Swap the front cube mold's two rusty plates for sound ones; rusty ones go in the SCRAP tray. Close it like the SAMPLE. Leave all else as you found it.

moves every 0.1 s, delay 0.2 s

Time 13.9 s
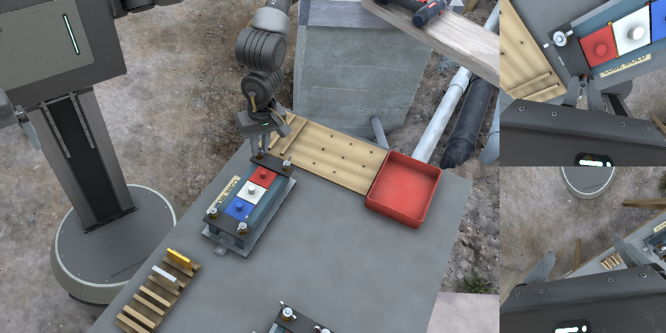C550 R386647379500600500585500553110e330551361 L507696429500600500408500461017e523599481

L500499500500464500500
L500499500500454500500e500500500
L500494500500463500500
L501487499500482500500
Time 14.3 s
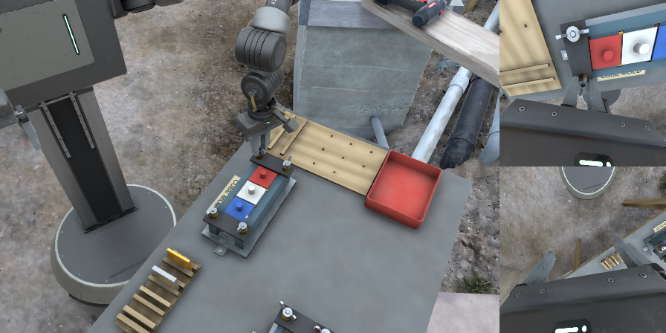C550 R386647379500600500585500553110e330551361 L507695429500600500426500433017e523600482

L507479493500493500500
L514475486500494500500
L523481478500495500500
L530490472500496500500
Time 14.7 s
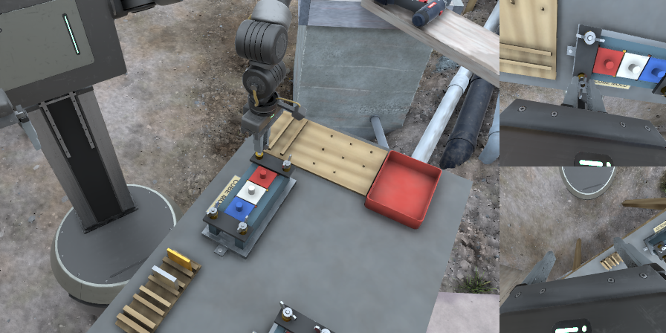C550 R386647379500600500585500553110e330551361 L508691428500600500445500416017e523598482

L535501468
L537508465e494504467
L537514465e492506463
L536516466
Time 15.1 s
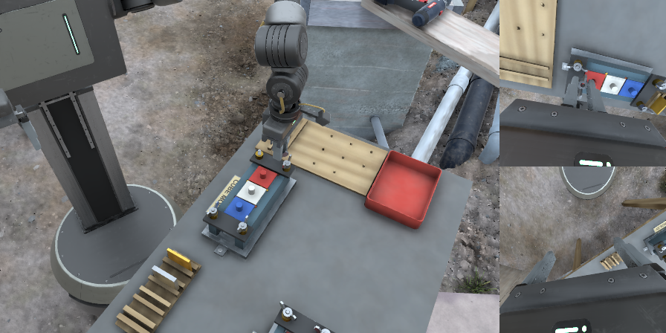C550 R386647379500600500585500553110e330551361 L520686416499600500450500413017e521596475

L532519470
L529520474e493523467
L524523478500501499500e493526471
L521524481
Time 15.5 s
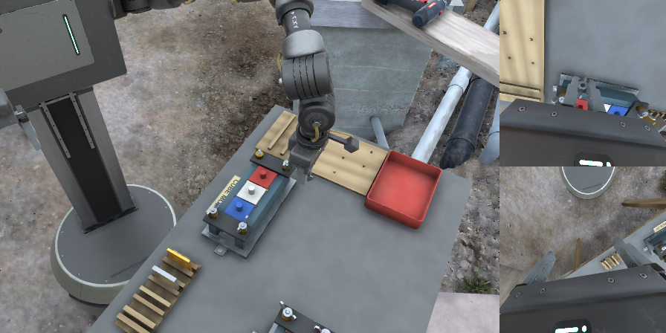C550 R386647379500600500585500553110e330551361 L532692405499600500450500413017e518600460

L517525485
L514524488e494525481
L509525491e495526484
L507525494
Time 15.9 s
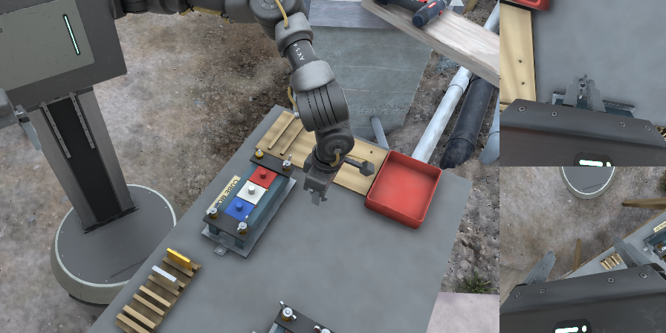C550 R386647379500600500585500553110e330551361 L541702396500600501450500414017e514609448

L505524495
L504522497
L501519498
L500515500
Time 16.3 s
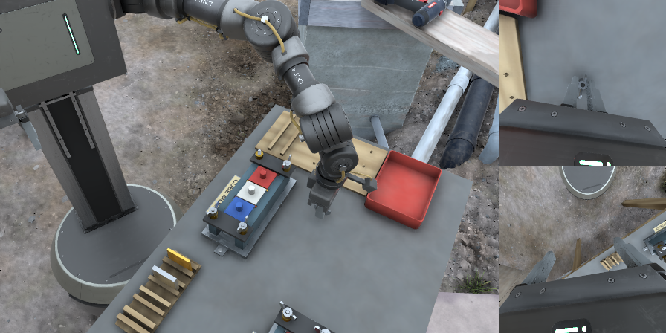C550 R386647379500600500585500553110e330551361 L544711394500600501450500414017e511619442

L500508501
L501503500499500500517
hold
hold
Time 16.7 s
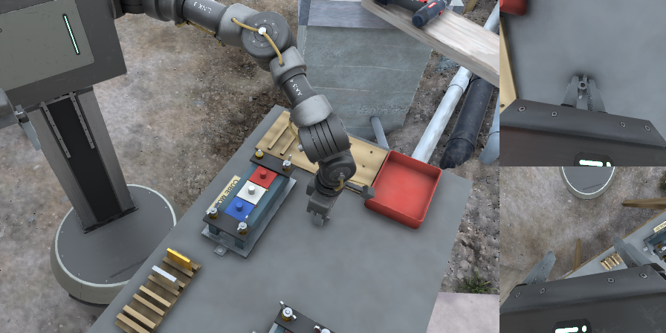C550 R386647379500600500585500553110e330551361 L544717394500600500450500414017e510624440

hold
hold
hold
L499494502500501500500
L498487504500502500522
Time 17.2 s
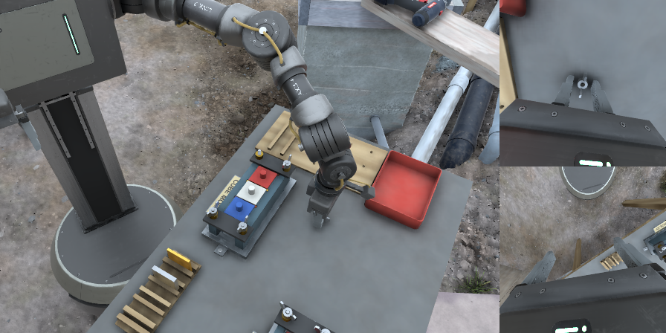C550 R386647379500600500585500553110e330551361 L544717393500600500450500414034e510624441

L494476509500506499500
L490470516500511500500
L487466523500515500500
L484466528500518500500
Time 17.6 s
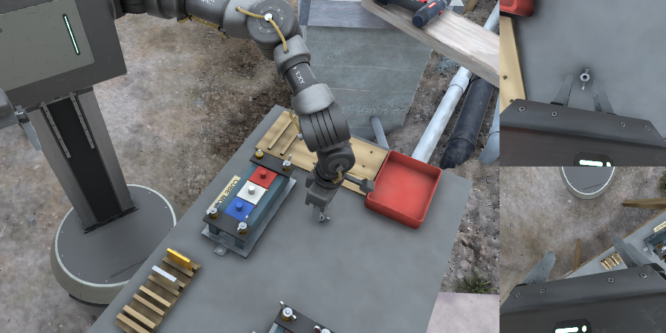C550 R386647379500600500585500553110e330551361 L543711396501600500445500417044e513619444

L482465530500520500500
L482466530501520501500
L483468530501520501500
L483472529501520501500
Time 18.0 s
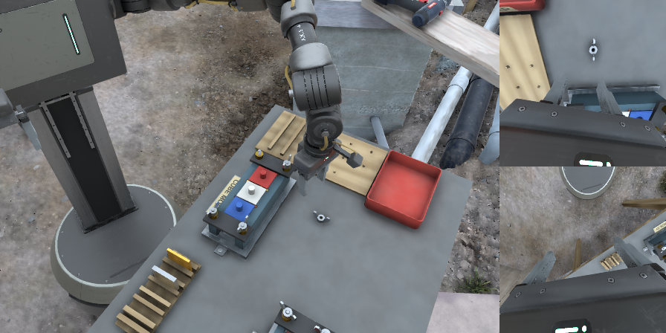C550 R386647379500600500585500553110e330551361 L537697407501600499426500433056e519607460

L482478530500520500500
L483487529500519500500e503487530
L487502523501515501500
L492515514501509501500
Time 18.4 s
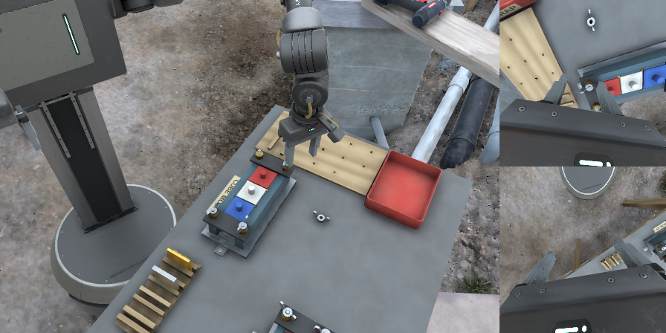C550 R386647379500600500585500553110e330551361 L530687418501600499410501456056e522599474

L496521506501504501500
L499518502
L501510500500500500500
hold
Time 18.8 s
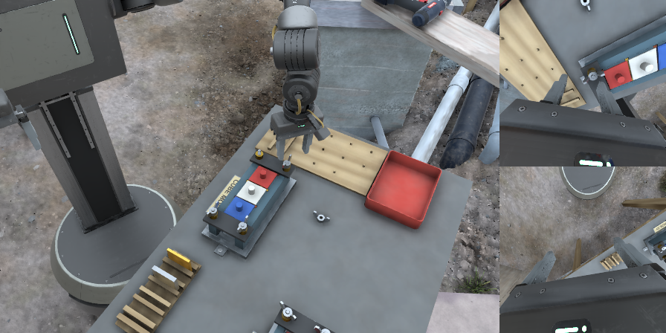C550 R386647379500600500585500553110e330551361 L527692423500600500406500467056e523599480

hold
hold
L500500500
L500500498
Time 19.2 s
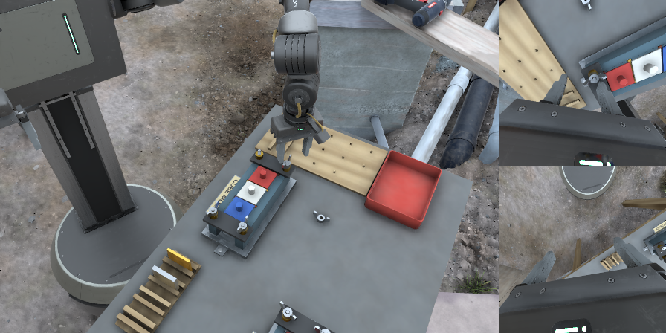C550 R386647379500600500585500553110e330551361 L527694424500600500406500466056e523600480

L500500495
L500500493
L501501492
L504500490
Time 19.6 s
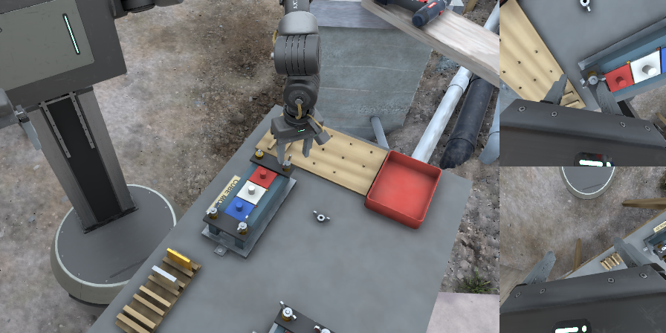C550 R386647379500600500585500553110e330551361 L527694422500600500406500466056e523600479

L509500486
L516500484
L519501488
L520500501
